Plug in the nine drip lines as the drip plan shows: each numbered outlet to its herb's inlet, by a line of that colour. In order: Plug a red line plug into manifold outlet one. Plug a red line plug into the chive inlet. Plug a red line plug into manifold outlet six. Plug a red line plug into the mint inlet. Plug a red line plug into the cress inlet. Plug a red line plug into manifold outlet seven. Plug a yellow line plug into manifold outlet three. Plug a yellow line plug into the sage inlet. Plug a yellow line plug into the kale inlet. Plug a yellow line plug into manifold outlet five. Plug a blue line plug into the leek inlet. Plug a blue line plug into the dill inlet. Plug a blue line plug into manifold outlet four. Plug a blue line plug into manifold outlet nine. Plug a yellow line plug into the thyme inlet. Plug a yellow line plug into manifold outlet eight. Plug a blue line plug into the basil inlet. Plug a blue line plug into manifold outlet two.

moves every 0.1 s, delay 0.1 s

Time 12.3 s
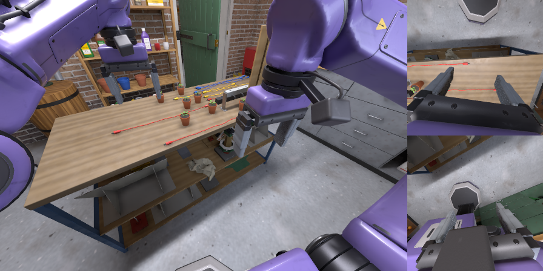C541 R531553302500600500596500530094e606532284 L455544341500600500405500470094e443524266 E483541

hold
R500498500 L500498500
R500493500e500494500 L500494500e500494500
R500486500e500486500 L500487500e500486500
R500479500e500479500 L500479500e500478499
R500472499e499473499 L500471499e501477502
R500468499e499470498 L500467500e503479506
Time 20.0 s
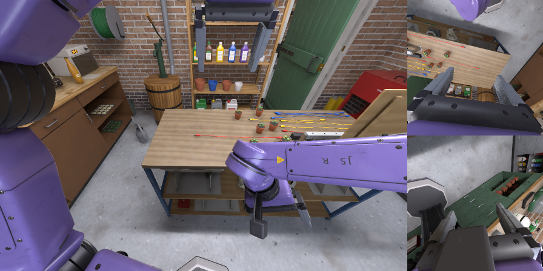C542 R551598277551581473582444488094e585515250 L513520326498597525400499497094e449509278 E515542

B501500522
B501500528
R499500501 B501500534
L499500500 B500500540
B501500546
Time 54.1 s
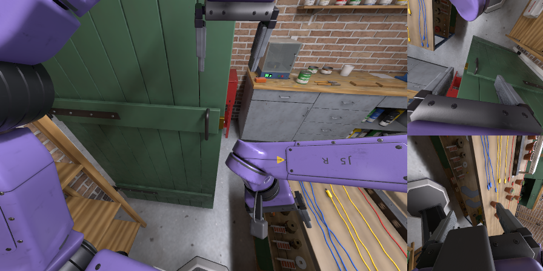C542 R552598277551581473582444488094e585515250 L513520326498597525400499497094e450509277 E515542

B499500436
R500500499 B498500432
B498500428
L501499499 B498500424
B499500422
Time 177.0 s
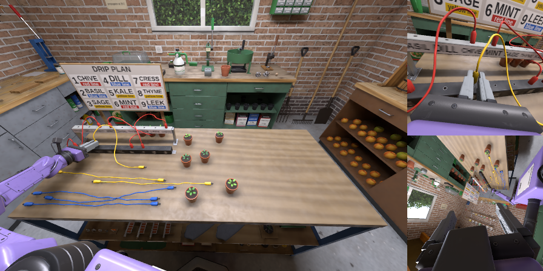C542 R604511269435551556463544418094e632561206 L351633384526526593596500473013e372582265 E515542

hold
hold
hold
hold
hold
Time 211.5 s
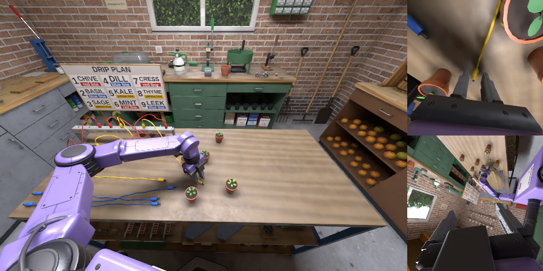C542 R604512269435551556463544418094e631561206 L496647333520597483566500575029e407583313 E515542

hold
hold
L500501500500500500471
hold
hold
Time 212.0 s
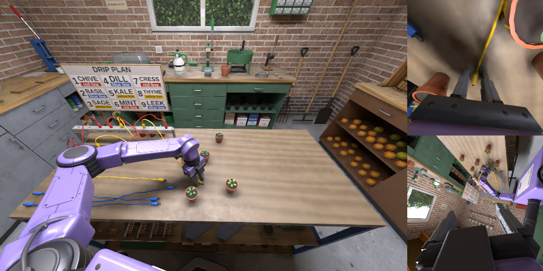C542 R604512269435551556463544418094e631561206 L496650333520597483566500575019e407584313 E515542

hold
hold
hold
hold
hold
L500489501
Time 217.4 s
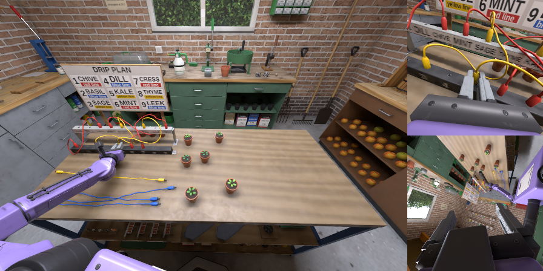C542 R604512269435551556463544418094e631561206 L383636384479525594598500522013e371589259 E515542

L500516501497500499500
L500516501496500499500
L500511501
L500505501498501499500
L500500501499501499500
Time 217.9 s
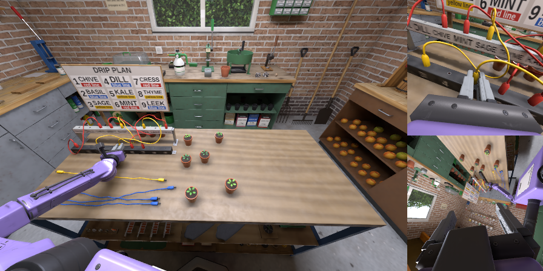C542 R604512269435550556463544418094e631561207 L382638385478525594597500522013e371588261 E515542

L500498501
hold
hold
L500498501501500500500
hold
hold
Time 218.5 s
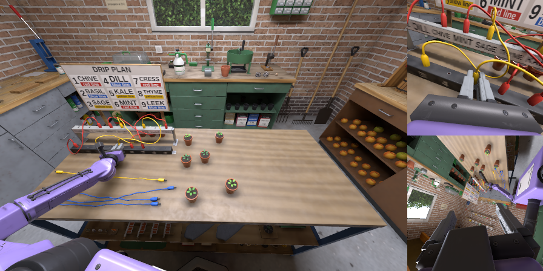C542 R604512269435551556463544418094e632561206 L383638384479526594598499522013e371588259 E515542

hold
L500498501501500500516
hold
L500500500
hold
L501499492
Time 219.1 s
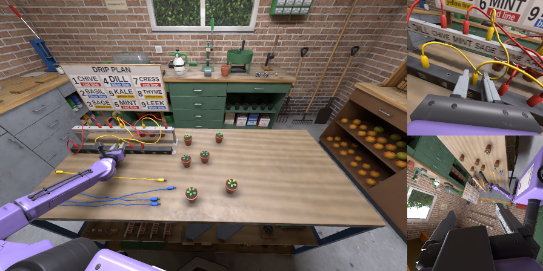C542 R604512269435551556463544418094e632561206 L383637384479525594598499522029e371589259 E515542

L504497480499501501500
R500500500 L508490465498504502500
L512478453495510504500
L509468450492517507500
L502463455490523511500
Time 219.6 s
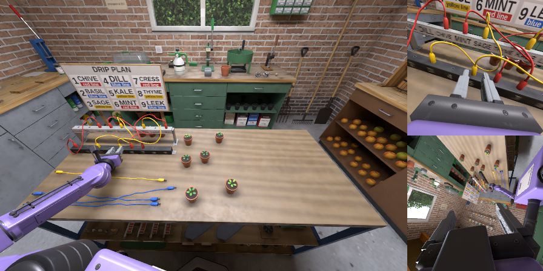C542 R604512269435551556463544418094e632561205 L386633372484529594599502516029e371591247 E515542

L492465462489528514500
L484472469488530515500
L478481472488531516500
L475489473487530518500
L471495471486529519500
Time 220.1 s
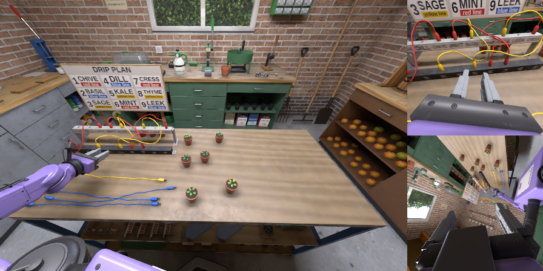C542 R604512269435551556463544418094e632561206 L380622357513544589595522476029e373564232 E515542

L468500469485527521500
L465503467485526521500
L464504467484524523500
L462505466483522524500
L461505466482520525500
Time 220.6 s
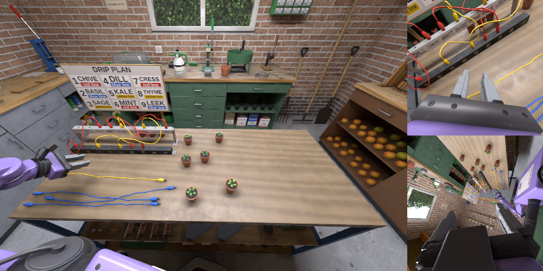C542 R604512269435551556463544418094e632561206 L367622344526567570569538438029e378545237 E515542

L460505465481518525500
L459504465480517525500
L458504465478515525500
L457504465477514525500
L458506465476513525500
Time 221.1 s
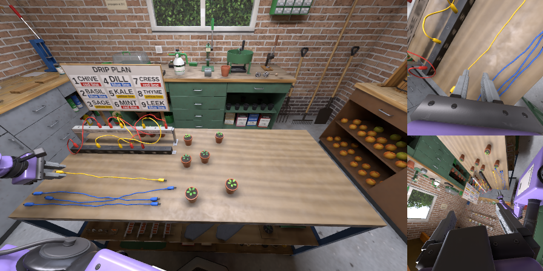C542 R604512269435551556463544418094e632561206 L350624330512590543536536414029e383535244 E515542

L459508465475512525500
L463515469475510523500
L470526475476509521500e508495543
R500500500 L479534482479508518500e505502544
L488534490484506514500e503506539
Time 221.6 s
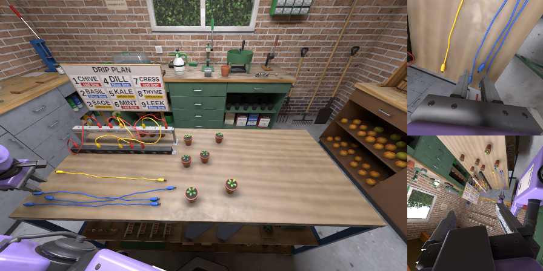C542 R604512269435551556463544418094e631561206 L335630317485598510513512402029e388528257 E515542

L494526494489503509500
hold
hold
hold
L500501500
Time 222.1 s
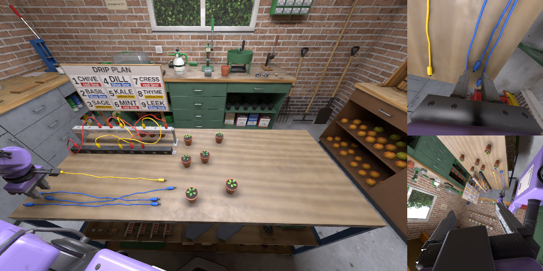C542 R604512269435551556463544418094e632561205 L333638315475597498508500400029e389530268 E515542

hold
L500501500500501500491
L500501500500504500500
L501501499500508500500
L501502499500514500500
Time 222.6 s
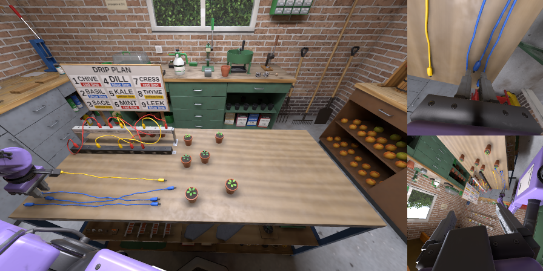C542 R604512269435551556463544418094e632561205 L333639315475597499506500400020e388530268 E515542

L502505498500517500500
L502513498500517500500
L502521498500514500500
L501525499
L500524500500504501500
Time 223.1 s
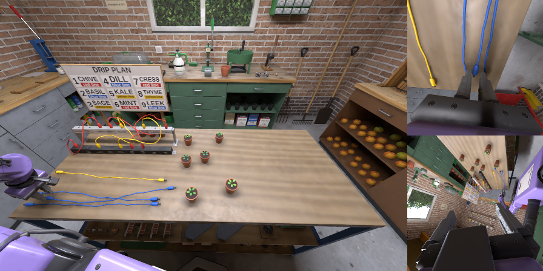C542 R604512269435551556463544418094e632561206 L333643314475597504485500401020e386532265 E515542

L499520500
L500515500
L500509500500500500500
hold
L500504499
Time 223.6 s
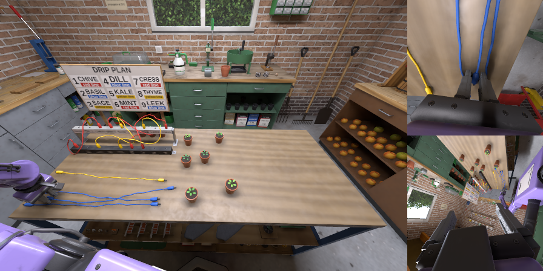C542 R604512269435551556463544418094e631561206 L333650314474596505483500402020e384536267 E515542

hold
L500503499500500500480
hold
hold
hold
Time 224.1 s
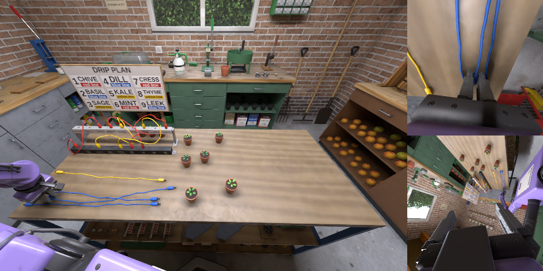C542 R604512269435551556463544418094e631561206 L333650314474596505482500402014e384536267 E515542

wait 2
L500490501
L499476503502499499500
L495456511506497499500
L492444518511495498500
L488438526516493498500
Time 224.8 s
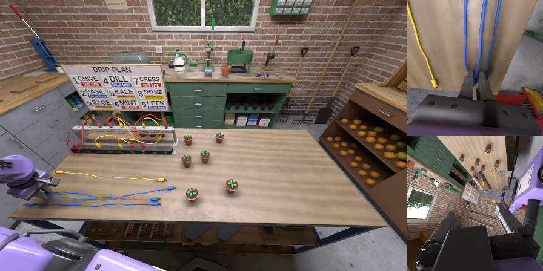C542 R604512269435551556463544418094e632561205 L332639317475596509485506401013e386531262 E515542

L485438532519492497500
L483440536521492496500
L482440538522492495500
L483440538523492495500
L484439538523493494500
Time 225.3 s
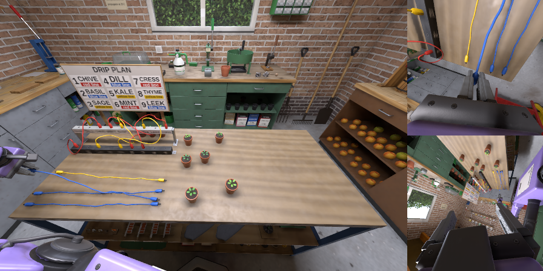C542 R604512269435551556463544418094e632561205 L326616330477592531496531405013e386530253 E515542

L486439539524493493500
L490440541525494491500
L501445543528494489500
L516452543529494487500
L535466540529494485500
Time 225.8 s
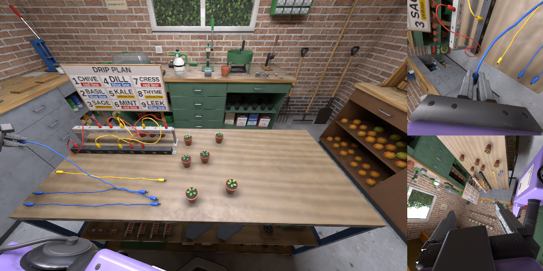C542 R604512269435551556463544418094e632561205 L323592347484578560511562422013e382534249 E515542

L551480535527495483500
L562494530524496482500
L566504525521497482500
L568510522518498481500
L569512520516498481500
